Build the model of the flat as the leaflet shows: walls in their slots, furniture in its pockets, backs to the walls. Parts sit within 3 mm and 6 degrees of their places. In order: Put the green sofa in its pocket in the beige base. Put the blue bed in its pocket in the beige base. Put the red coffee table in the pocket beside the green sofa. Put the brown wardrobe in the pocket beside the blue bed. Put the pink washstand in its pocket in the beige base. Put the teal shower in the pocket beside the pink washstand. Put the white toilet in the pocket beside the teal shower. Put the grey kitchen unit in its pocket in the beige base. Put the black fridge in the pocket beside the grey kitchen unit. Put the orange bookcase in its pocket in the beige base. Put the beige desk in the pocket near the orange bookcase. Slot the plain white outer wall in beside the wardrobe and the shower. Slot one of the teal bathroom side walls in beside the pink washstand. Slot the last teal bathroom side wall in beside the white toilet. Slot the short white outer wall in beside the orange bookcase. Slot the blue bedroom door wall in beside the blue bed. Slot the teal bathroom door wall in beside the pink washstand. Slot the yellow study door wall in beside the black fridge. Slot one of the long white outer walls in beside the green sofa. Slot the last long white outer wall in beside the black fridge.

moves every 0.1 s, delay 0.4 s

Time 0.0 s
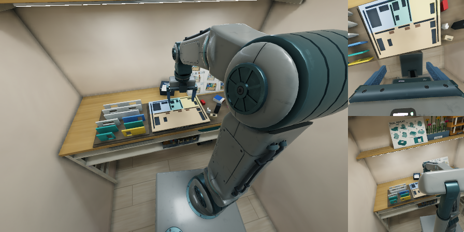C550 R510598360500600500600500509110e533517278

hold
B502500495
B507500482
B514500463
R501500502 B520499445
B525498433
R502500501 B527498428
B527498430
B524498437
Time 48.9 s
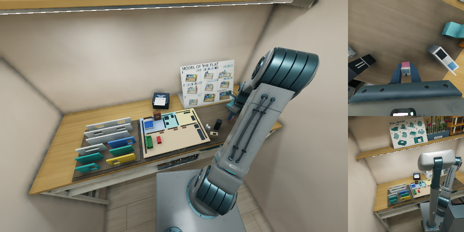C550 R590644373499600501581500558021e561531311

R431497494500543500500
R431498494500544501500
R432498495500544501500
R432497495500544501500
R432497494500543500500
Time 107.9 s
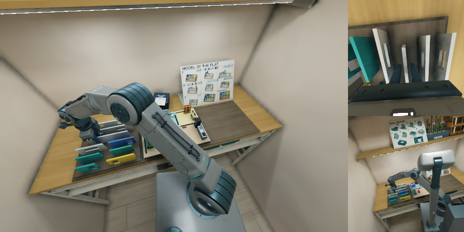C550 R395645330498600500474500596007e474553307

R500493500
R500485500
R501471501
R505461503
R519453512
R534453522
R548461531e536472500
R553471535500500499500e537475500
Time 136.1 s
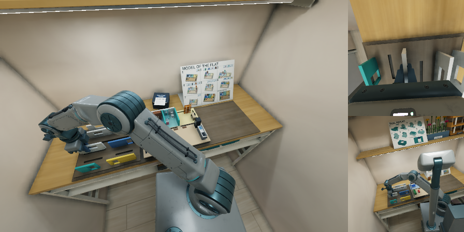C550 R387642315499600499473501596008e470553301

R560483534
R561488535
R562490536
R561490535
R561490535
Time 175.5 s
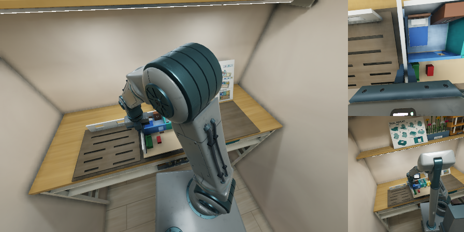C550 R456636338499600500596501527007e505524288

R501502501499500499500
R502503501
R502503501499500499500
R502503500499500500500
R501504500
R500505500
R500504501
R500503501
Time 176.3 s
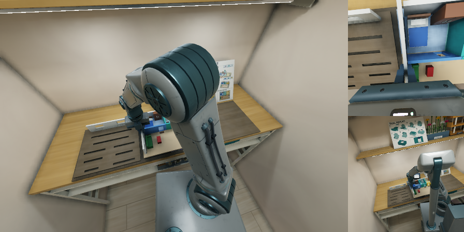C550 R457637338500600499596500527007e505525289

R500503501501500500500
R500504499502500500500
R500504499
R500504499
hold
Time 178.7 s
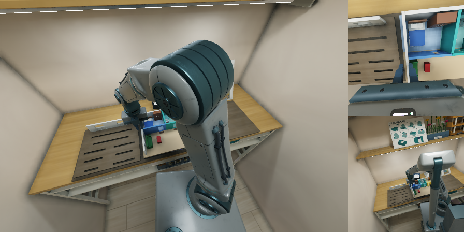C550 R453623339499600500595501531013e508523286

R451513515500457501500
R451513515500457501500
R452513515500458501500
R452514515500458500500
R453516514500460500500
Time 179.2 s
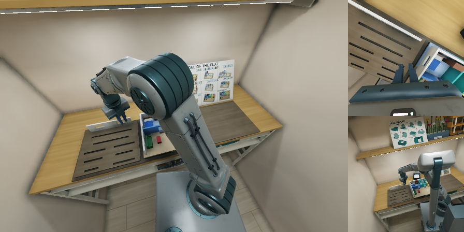C550 R428623346500600500556500583013e492534298

R457517512500468501500
R464516511500478501500
R476514507501488501500
R486511504
R495505501
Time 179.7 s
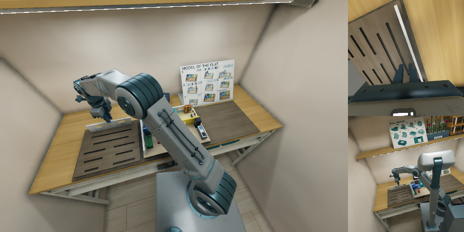C550 R404631354500600499488501599013e476553311

hold
hold
R500500500
hold
R500501500500500500510
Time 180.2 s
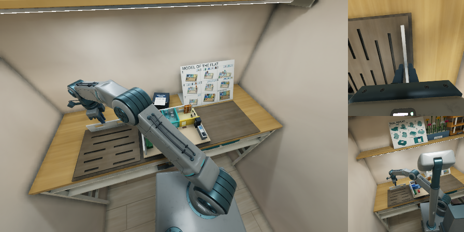C550 R395636356499600500473500596013e471562314

R501507499
R501516499
R500520500
R500518501
R500511500
hold
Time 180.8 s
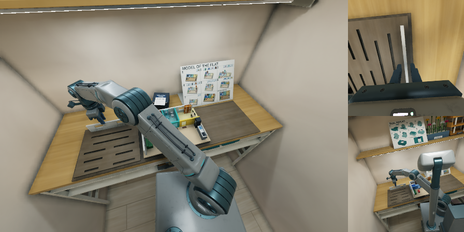C550 R395638356499600500473500596023e471562314

R500500500
R500500500
hold
R500500500500500500483
hold
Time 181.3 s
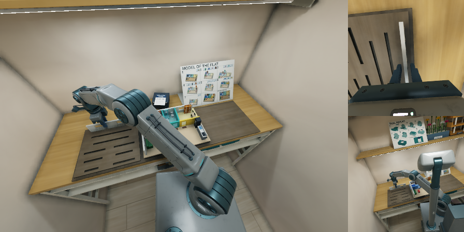C550 R395644356499600500473500596023e470564315

hold
hold
hold
hold
R500493500
R500485500
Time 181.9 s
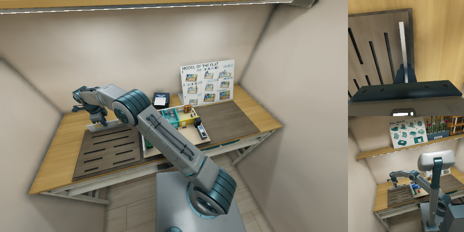C550 R395644356499600500473500596007e470564315

R501471500
R505461500
R520453502500502500500e516473492
R537454504500505500500e528460490
R554463506500512500500
R564475506500517500500
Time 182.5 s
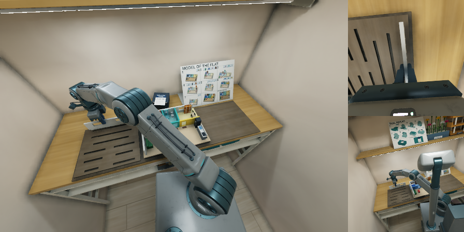C550 R396632356499600500473500596007e472561314

R569485506499521500500
R570488506499523500500
R570489507500525499500
R569490507500525499500
R569490507500525499500
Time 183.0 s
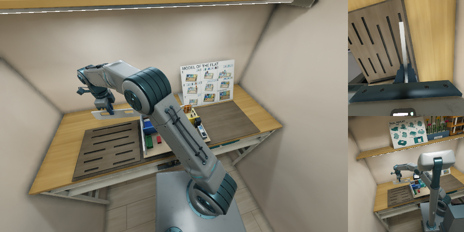C550 R425618359498600500499500600007e491539307

R569490507499524500500
R569490506499524500500
R569490507500524499500
R569490507500525499500
R569490507500525499500
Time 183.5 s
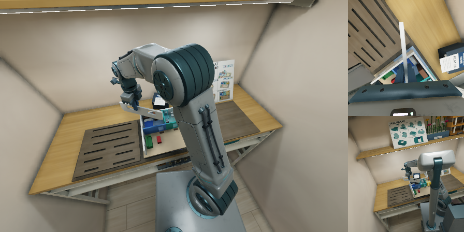C550 R460613363498600500541501591007e510526299

R569491506500524500500
R569491506500524500500
R568490507500524499500
R569490507499524499500
R569493507499523499500
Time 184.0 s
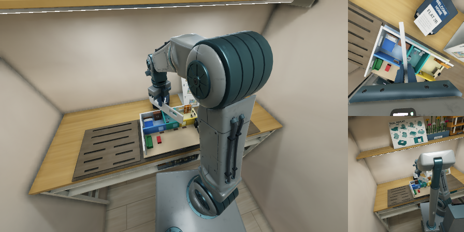C550 R495608367498600501575501566007e524520290

R569497506500521500500
R564510506500515500500
R556525505500508499500
R536545504500503499500
R516557501e492508527
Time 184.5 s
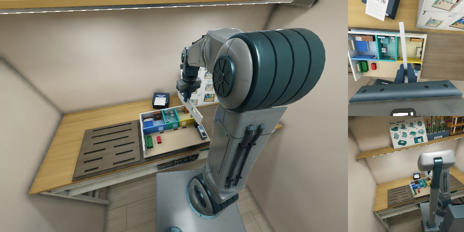C550 R526605370499600501594501534007e532519287

R503556499
R499547500
R500533500
R500522500
R499510500
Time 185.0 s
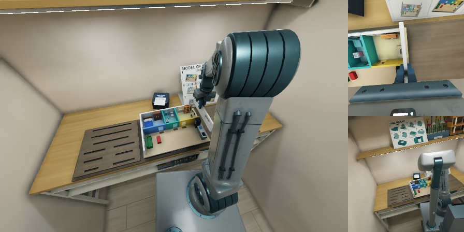C550 R542627372499600501596501527007e531522297

hold
hold
hold
hold
R500500500499500500500
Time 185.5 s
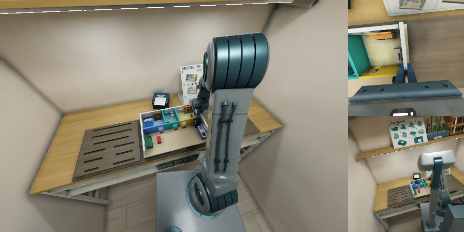C550 R542637372499600501596500527007e530524303

R499502499
R498503499498500500500
R498503499498500499500
R499504500
R499505500
R499505500
R500503501
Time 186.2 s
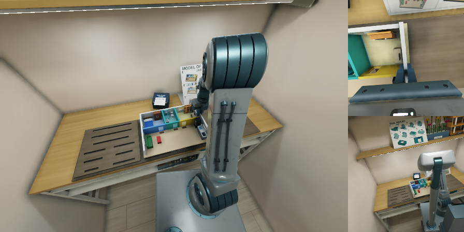C550 R541638371499600499596501527007e529524305

R500502501
R500502501501500501500
R500504500
R500505499
R500504499501500500500
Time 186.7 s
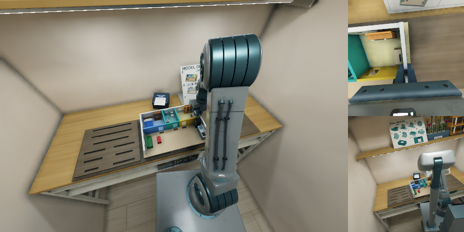C550 R541640372500600498596500527007e529525306

hold
hold
R500500500
hold
hold
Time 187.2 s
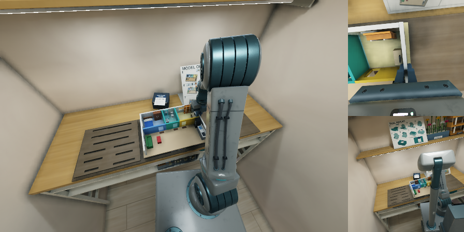C550 R541641372500600500596500527008e529525306

hold
R500500500500500500506
hold
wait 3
R500495500
R500488499
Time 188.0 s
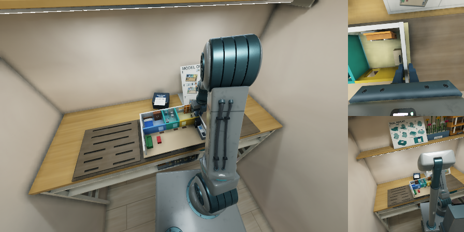C550 R541641372499600500596500527013e529525306

R501480499
R501475500
R500476501
R499483500
R500491499
hold
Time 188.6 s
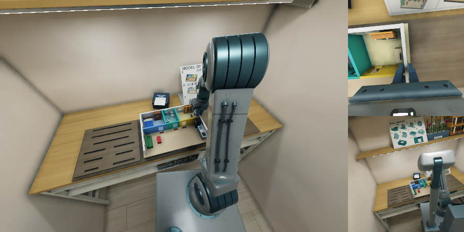C550 R541634371499600500596500527013e530523302

hold
hold
R503488500500500500540
R509475500500500500540
R527466500500500500540
